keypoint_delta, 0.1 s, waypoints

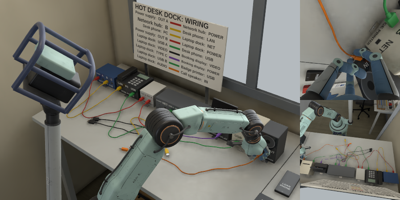R 357 1137 1149, 22 94 25, 61 -33 72, 29, tips 0 29 102, 17 9 146, -17 10 147. Base. Camera 1179, -4 58 81, 100 7 0

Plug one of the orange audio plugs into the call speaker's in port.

R500500501503499503498502496t500500501i496498500m504497500 B500500500
